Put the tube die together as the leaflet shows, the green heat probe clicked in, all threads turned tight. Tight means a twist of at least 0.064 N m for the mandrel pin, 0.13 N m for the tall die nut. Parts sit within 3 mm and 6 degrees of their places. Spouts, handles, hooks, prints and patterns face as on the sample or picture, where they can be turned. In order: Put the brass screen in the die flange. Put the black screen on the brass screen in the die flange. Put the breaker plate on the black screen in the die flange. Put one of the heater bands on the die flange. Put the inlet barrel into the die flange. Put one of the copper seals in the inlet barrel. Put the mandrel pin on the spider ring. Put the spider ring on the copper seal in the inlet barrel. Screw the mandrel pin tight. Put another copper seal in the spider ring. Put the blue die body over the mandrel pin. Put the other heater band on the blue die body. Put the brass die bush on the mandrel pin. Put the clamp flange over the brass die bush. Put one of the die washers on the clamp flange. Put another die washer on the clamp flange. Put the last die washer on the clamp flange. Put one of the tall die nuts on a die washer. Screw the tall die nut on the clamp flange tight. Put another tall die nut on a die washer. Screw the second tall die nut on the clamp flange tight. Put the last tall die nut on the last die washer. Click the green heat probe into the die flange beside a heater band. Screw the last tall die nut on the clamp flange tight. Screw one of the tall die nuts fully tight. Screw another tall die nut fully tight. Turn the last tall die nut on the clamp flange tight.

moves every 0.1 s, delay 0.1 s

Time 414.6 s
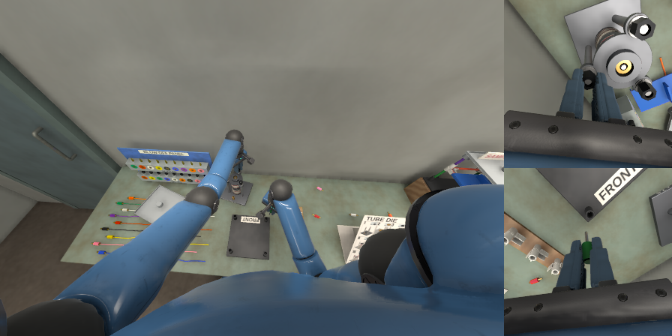C555 R523686323496600509419492558012e554656249 L482687381500600500421500438016e463620303

L499500497500556501500
L499500497499556501500
L499500497499556501500
L499500497500556501500
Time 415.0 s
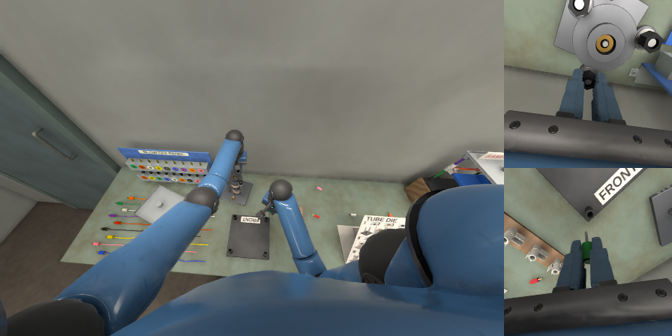C555 R523687323496600509419492558012e554656249 L482687381500600500401500517016e463620303

L499500497500556501500
L499500497499556501500
L498500497499556501500
L498500497500556501500
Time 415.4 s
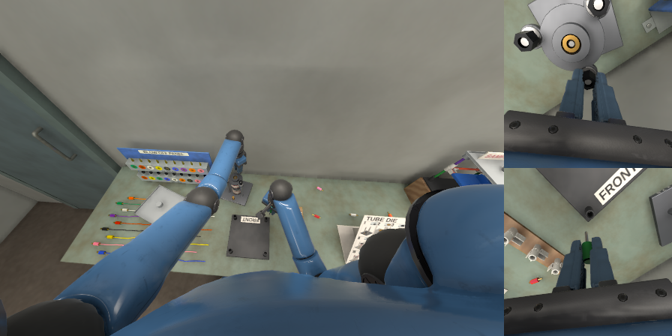C555 R523686323496600509419492558012e554656249 L482687381500600500447500585016e463620303

L498500498500556501500
L498500498500556501500
L498500498500556501500
L498500498500556501500
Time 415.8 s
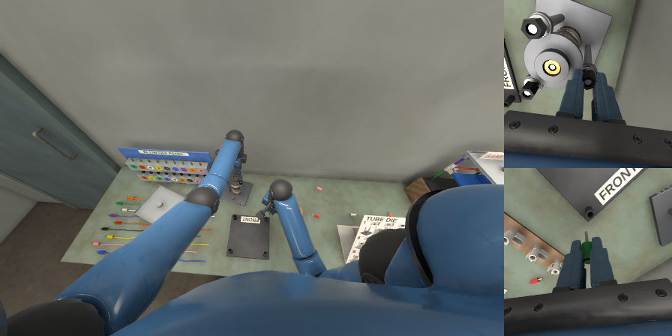C555 R523686323496600509419492558012e554656249 L482687381500600500527500596016e463620303

L498500498500556501500
L498500499500543501500
L498500499500521501500
hold
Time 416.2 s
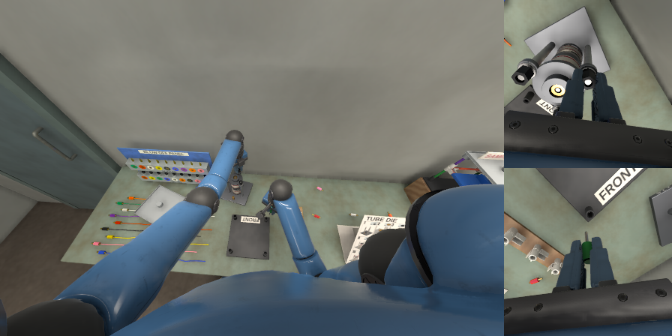C555 R523686323496600509419492558012e554656249 L482687381500600500582500557016e463620303

hold
L498500499500501500510
hold
hold
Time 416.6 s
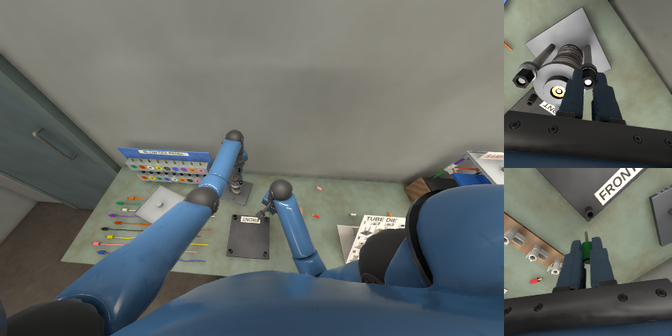C555 R523686323496600509419492558012e554656249 L482687380501600500584499555016e463620303

L498500499500500501500
hold
hold
L501500500500496500500
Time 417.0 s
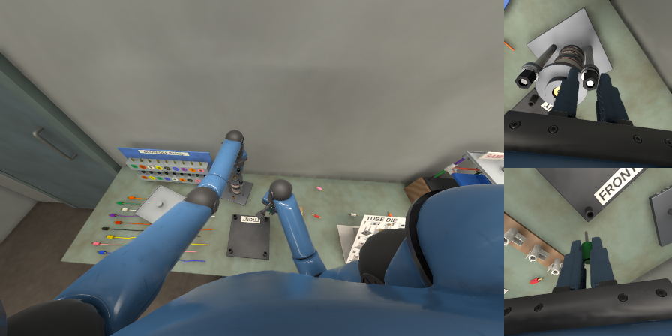C555 R523686324496600509419492558012e554656250 L482687380500600500583500555026e463620303

L501500500500477500500
L500499500500456500500
L500499500500447500500
L500499500500446500500
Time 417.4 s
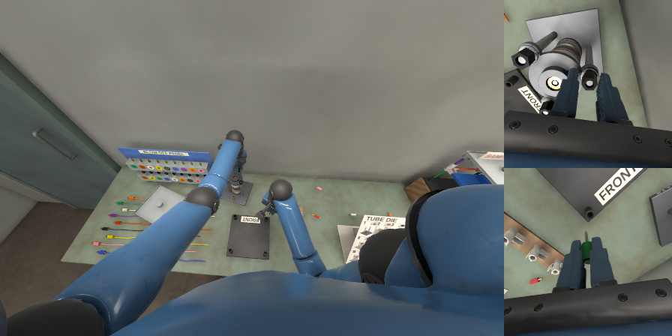C555 R523686323496600509419492558012e554656249 L482687380500600500551500586026e463620303

L500499500500445500500
L500500499500445500500
L500500499500445500500
L500500500500445500500
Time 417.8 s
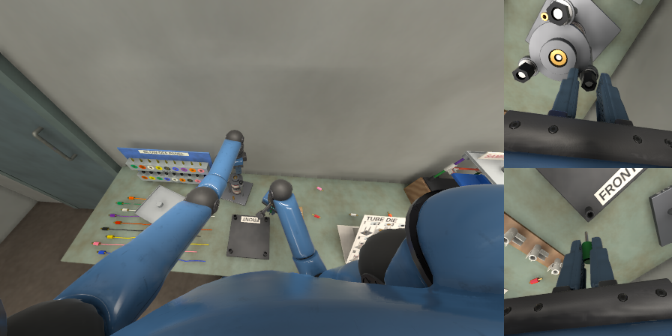C555 R523686324496600509419492558012e554656249 L482687380500600500471500596026e463620303

L500500500500445500500
L500499500500445500500
L500499500500445500500
L500500500500445500500
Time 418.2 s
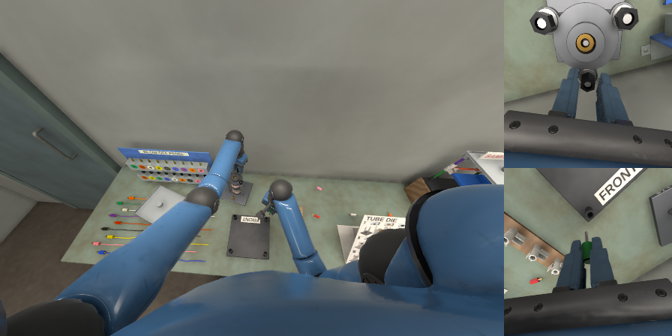C555 R523686323496600509419492558012e554656249 L482687380500600500409500542026e463620303

L500500499500445500500
L500499500500445500500
L500500500500445500500
L500500500500445500500
